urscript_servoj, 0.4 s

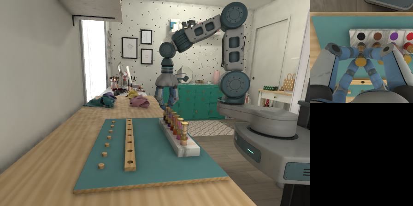R joints 50 -38 -1 124 0 58 -69, 450 -189 113, 0 0 -100, 54 84 0, 18, tips 0 -20 157, 18 0 157, 0 17 157, -19 0 157. Torso joints 484. Base. Camera 466 597 282, 5 -98 -20, -100 -5 2
servoj([0.8785, -0.6663, -0.0227, 2.1612, 0.0029, 1.0052, -1.2125])
rq_move(226)
set_thumb([0.000, -0.020, 0.157])
set_index([0.018, 0.000, 0.157])
set_middle([0.000, 0.017, 0.157])
set_ring([-0.019, 0.000, 0.157])
set_torso([0.484])
set_base([0.000, 0.000, 0.0000])

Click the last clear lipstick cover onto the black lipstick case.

servoj([0.8784, -0.6662, -0.0126, 2.1701, 0.0030, 0.9871, -1.2127])
rq_move(250)
set_thumb([0.000, -0.010, 0.152])
set_index([0.003, -0.001, 0.150])
set_middle([0.000, 0.002, 0.149])
set_ring([-0.004, -0.001, 0.149])
set_base([0.000, 0.000, -0.0005])
